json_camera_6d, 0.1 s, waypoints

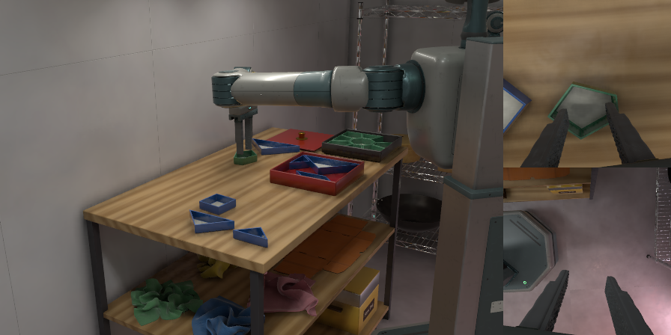R 801 -234 1910, 1 95 33, 69 -24 68, 52. L -26 -69 2007, 2 95 32, -48 29 -83, 53. Base. Camera 637, -1 -95 -33
{"right": {"position": [0.801, -0.234, 1.910], "rotation": [-0.722, -0.219, 0.656, 0.692, -0.240, 0.681], "gripper": 0.052}, "left": {"position": [-0.026, -0.069, 2.007], "rotation": [0.880, 0.138, -0.455, -0.475, 0.292, -0.830], "gripper": 0.053}, "base": [0.000, 0.000, 0.000]}

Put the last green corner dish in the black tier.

{"right": {"position": [0.801, -0.234, 1.910], "rotation": [-0.717, -0.227, 0.659, 0.697, -0.237, 0.677], "gripper": 0.052}, "left": {"position": [-0.026, -0.041, 2.017], "rotation": [0.875, 0.150, -0.459, -0.483, 0.289, -0.827], "gripper": 0.053}, "base": [0.000, 0.000, -0.001]}
